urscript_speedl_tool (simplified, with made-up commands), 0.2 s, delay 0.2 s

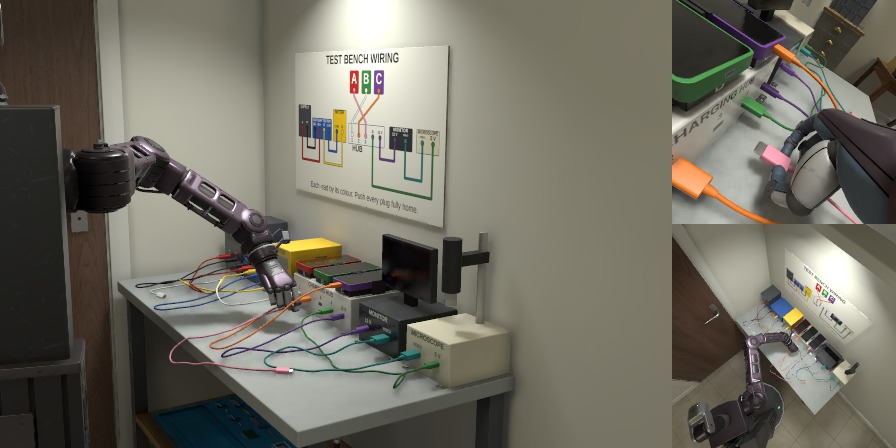R -96 492 1577, 18 98 12, 51 2 -86, 5, tips 17 27 90, 16 50 92, 6 38 53, -8 36 47, -18 35 42. Base. Camera 523, 0 19 98, 100 0 0

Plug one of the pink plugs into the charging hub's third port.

speedl(in_tool([0.062, -0.001, 0.019, -0.02, 0.00, 0.00]), a=5)
rq_move(255)
set_thumb([0.000, 0.000, 0.000])
set_index([0.000, 0.000, 0.000])
set_middle([0.000, 0.000, 0.000])
set_ring([0.000, 0.000, 0.000])
set_little([0.000, 0.000, 0.000])
set_base([0.000, 0.000, 0.00])
